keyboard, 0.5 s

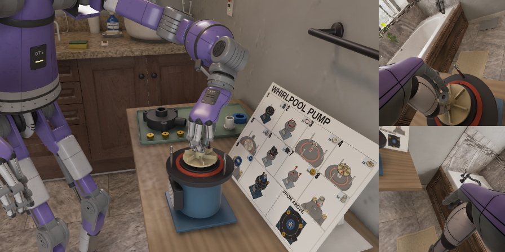R -324 374 478, 0 100 0, 85 0 -53, 96, tips 15 -12 123, 21 106 124, 4 106 125, -13 107 122. L 32 401 693, 0 100 0, 49 0 87, 14, tips 13 -32 124, 24 -63 125, 6 -61 124, -10 -43 56. Base. Camera 596, 0 45 89, 100 -1 0

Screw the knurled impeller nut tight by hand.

L> f1 q27 z6 thumb -1 11 3 index 1 -10 2 middle 0 -4 1
